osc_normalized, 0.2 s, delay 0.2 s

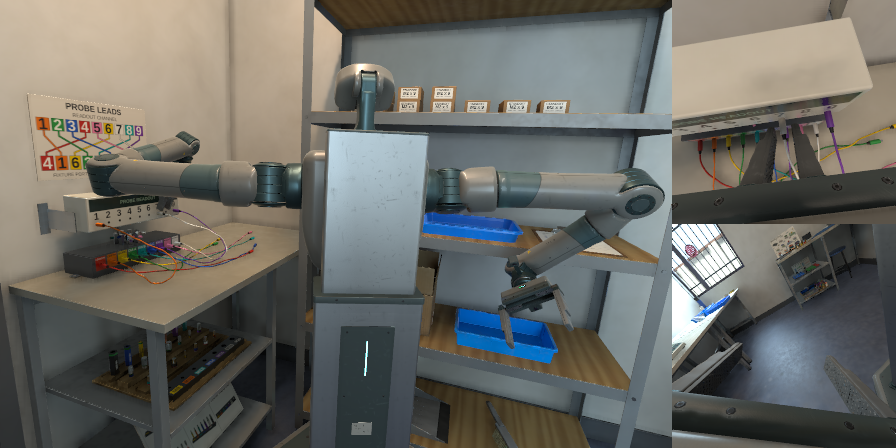R -118 -427 820, -89 31 -33, 45 66 -60, 128. L 478 678 1002, 18 41 -89, 92 -40 0, 25. Base. Camera -889 128 1235, 98 -7 -20, -6 -100 4

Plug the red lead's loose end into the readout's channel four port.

[-0.001, -0.002, -0.001, 0.000, 0.000, 0.000, -1.00, 0.067, -0.226, -0.066, 0.005, -0.010, -0.197, 0.61, 0.000, 0.000, 0.000]
